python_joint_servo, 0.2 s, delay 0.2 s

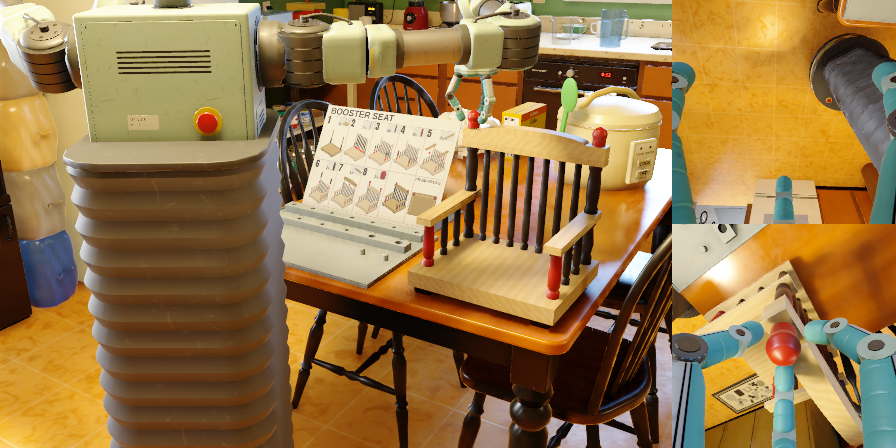R joints 96 85 -87 94 -131 122 -118, 379 -567 345, 0 0 -100, -10 -100 0, 39, tips 0 -27 146, 24 14 146, -24 14 146. L joints 115 42 -99 91 -113 122 -83, 511 253 464, 0 0 -100, 0 -100 0, 142, tips 0 82 147, 71 -41 147, -71 -41 147. Torso joints 468. Base. Camera -1219 -295 712, 93 2 -36, 2 -100 -2
right.servo_j([1.675, 1.490, -1.523, 1.646, -2.292, 2.134, -2.051])
right.gripper.move(0.039)
right.move_thumb(0.000, -0.027, 0.146)
right.move_index(0.024, 0.014, 0.146)
right.move_middle(-0.024, 0.014, 0.146)
left.servo_j([2.012, 0.740, -1.720, 1.588, -1.975, 2.123, -1.454])
left.gripper.move(0.142)
left.move_thumb(0.000, 0.082, 0.147)
left.move_index(0.071, -0.041, 0.147)
left.move_middle(-0.071, -0.041, 0.147)
torso.move(0.468)
base.move(0.000, 0.000, 0.000)

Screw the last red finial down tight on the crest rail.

right.servo_j([1.703, 1.489, -1.553, 1.638, -2.281, 2.126, -2.807])
right.gripper.move(0.026)
right.move_thumb(0.000, -0.020, 0.146)
right.move_index(0.019, 0.011, 0.146)
right.move_middle(-0.019, 0.011, 0.146)
left.servo_j([1.994, 0.742, -1.693, 1.589, -2.000, 2.145, -1.461])
